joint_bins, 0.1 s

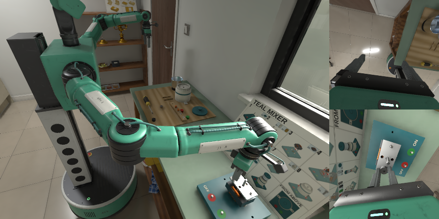R joints 87 73 -87 63 90 -90 54, 570 -704 118, -1 1 -100, -89 -45 0, 22. L joints 133 64 -120 94 108 -99 26, 553 458 313, 0 0 -100, 0 -100 0, 110. Torso joints 601. Base. Camera 183 -943 647, 30 77 -57, 94 -35 3

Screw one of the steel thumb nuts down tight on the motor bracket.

131 128 124 128 129 128 169 46 128 128 128 128 128 128 128 255 128 128 128 128
